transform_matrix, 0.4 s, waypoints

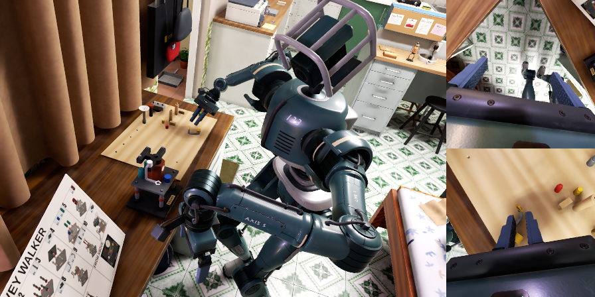R 215 -490 77, 61 21 -76, 47 -87 13, 19. L 495 309 292, 0 0 -100, 0 -100 0, 110. Base. Camera 672 685 930, -37 -69 -62, -92 37 15
right matrix: 0.639 0.468 0.610 0.215 0.439 -0.874 0.210 -0.490 0.631 0.134 -0.764 0.077; gripper: 0.019
left matrix: 1.000 0.001 0.000 0.495 0.001 -1.000 -0.001 0.309 0.000 0.001 -1.000 0.292; gripper: 0.110
base: 0.000 0.000 0.000

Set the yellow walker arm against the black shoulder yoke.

right matrix: 0.642 0.468 0.608 0.214 0.441 -0.873 0.206 -0.492 0.627 0.136 -0.767 0.063
left matrix: 1.000 0.001 0.000 0.496 0.001 -1.000 -0.001 0.310 0.000 0.001 -1.000 0.293
